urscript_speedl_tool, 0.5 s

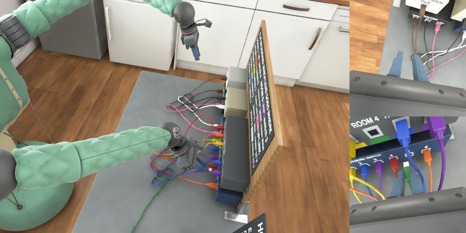R 173 833 543, 67 73 -11, -17 1 -99, 14. L 160 689 1050, 39 92 -6, -16 0 -99, 22. Camera 902, 6 72 69, 100 -8 0

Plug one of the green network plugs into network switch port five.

speedl(in_tool([0.003, 0.010, 0.031, 0.00, 0.00, -0.01]), a=5) # right
rq_move(255) # right
speedl(in_tool([-0.001, -0.002, 0.000, 0.00, 0.00, 0.00]), a=5) # left
rq_move(204) # left
